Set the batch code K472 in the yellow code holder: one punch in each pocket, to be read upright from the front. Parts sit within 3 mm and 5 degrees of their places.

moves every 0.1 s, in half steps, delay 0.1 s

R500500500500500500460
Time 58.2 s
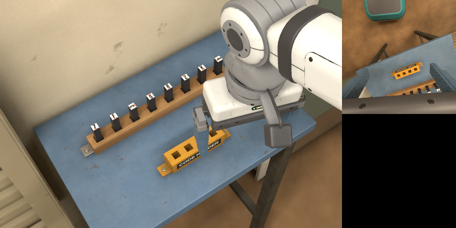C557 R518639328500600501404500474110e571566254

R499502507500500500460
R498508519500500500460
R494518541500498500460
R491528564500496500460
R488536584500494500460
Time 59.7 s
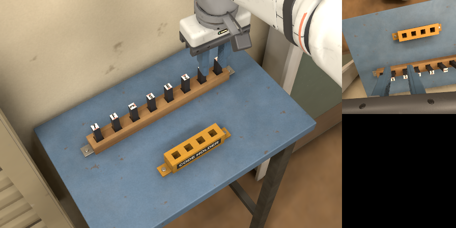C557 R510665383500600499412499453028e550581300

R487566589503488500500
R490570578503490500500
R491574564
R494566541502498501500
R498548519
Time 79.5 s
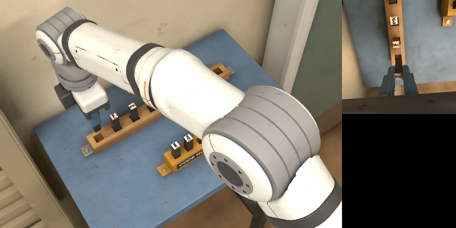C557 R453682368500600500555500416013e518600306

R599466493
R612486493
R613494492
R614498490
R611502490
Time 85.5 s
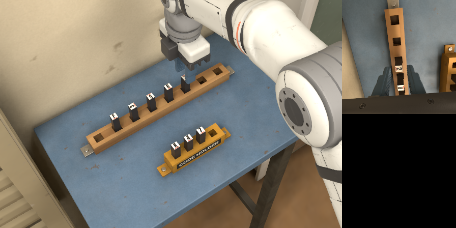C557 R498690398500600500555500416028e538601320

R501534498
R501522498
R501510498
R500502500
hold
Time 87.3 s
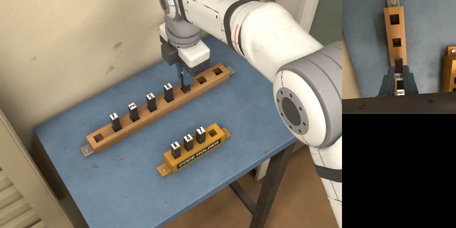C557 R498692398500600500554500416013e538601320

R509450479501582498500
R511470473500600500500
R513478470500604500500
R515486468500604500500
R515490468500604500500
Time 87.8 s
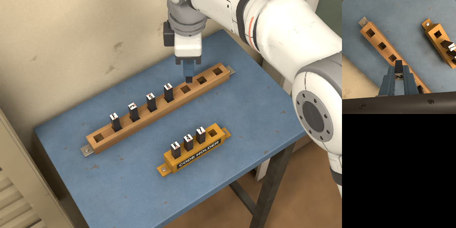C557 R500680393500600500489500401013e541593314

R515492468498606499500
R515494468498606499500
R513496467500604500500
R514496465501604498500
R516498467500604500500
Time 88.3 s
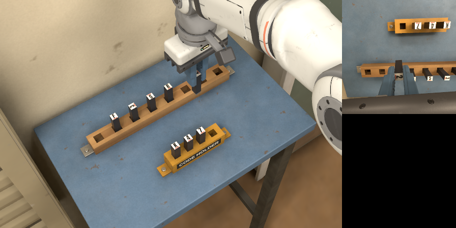C557 R503678385500600500415500448013e544587307

R515502468500606500500
R515502468500606500500
R514502465500604500500
R514504465500604500500
R515510464498602499500
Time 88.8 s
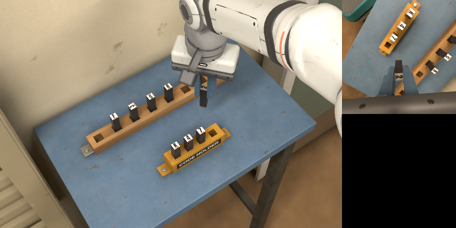C557 R507679376500600500407500536013e547582301

R517526462498582499500
R517542462500556500500
R511544476501528498500
R505536491
R500522500
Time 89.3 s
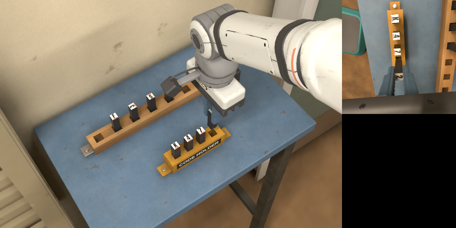C557 R511686368500600500445500583013e549580298

hold
hold
hold
hold
R502500501502502501500
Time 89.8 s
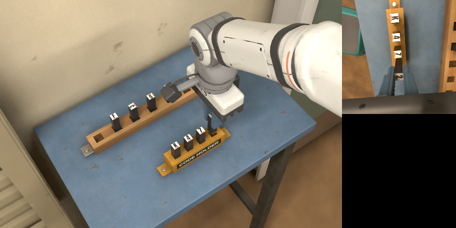C557 R511689368501600500445500583013e548581299

R503504500
R503508500
R501510498
R500512500
R500512500
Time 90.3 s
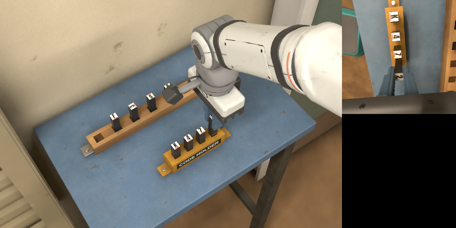C557 R511691368500600500446500584013e548581299

R500512500
R500510500
R500510500
R500510500
R500512500
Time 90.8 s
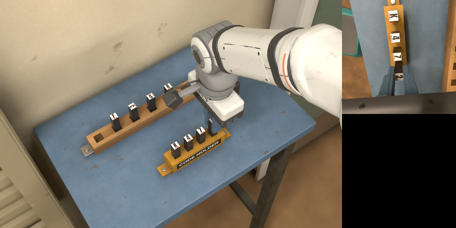C557 R511694368500600500446500584013e547582300

R500512500
R500510500
R501506498
hold
hold
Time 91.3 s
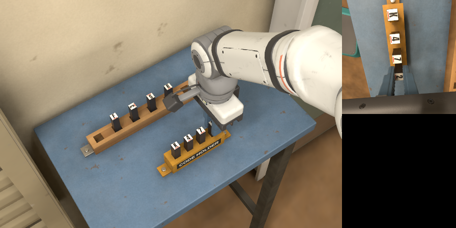C557 R511696368500600501446500584013e547583302

R500500500
hold
R500500500500500500515
hold
hold
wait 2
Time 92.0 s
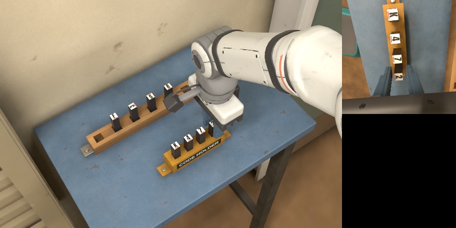C557 R511696368500600500446500584028e547583302

hold
R500496500
R500488500
R500470500
R500448500
R502428494500500500522
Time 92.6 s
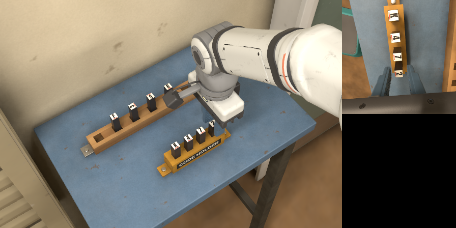C557 R511693368500600500446500584028e547582301

R512418481
R520420468
R529434457
R529452457
R521470466
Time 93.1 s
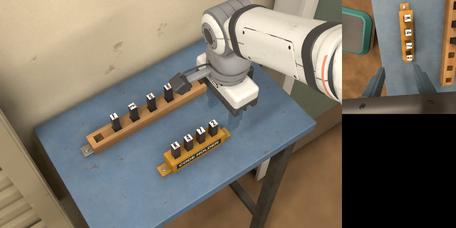C557 R515674361500600501446499584050e553575289

R513484480
R506496489
R502500497
hold
hold
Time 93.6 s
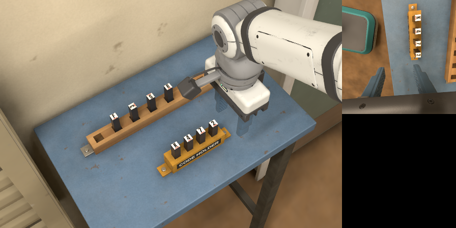C557 R518672357500600500446500584050e557572283

hold
hold
hold
hold
hold
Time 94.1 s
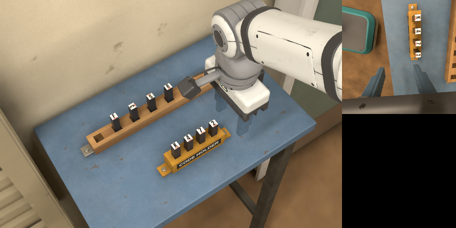C557 R518672357500600500446500584050e557572283

hold
hold
hold
hold
hold
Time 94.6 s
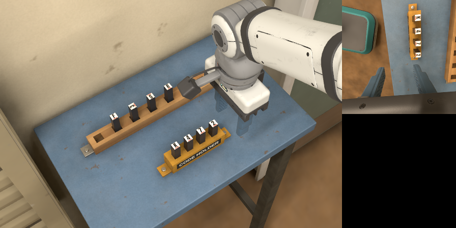C557 R518672357500600500446500584050e557572283

done
